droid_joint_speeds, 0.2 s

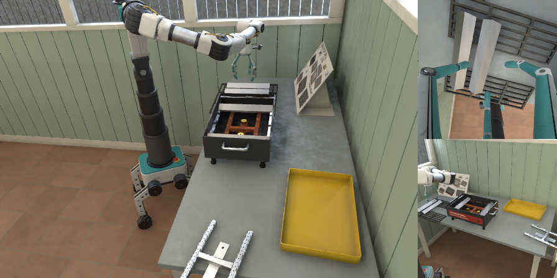R joints 66 30 -72 77 -111 89 -2, 583 -92 129, 1 2 -100, -70 -72 -2, 92, tips 0 -53 199, 45 26 199, -46 26 199. Torso joints 455. Base. Camera -56 -1719 908, 19 80 -57, 96 -28 -9

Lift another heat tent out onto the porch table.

[0.07, 0.30, 0.30, 0.42, 0.11, 0.34, 1.93, 0.47, 0.000, 0.000, 0.000, 0.000, 0.000, 0.000, 0.000, 0.000, 0.000, 0.000, 0.000, 0.000, 0.00]
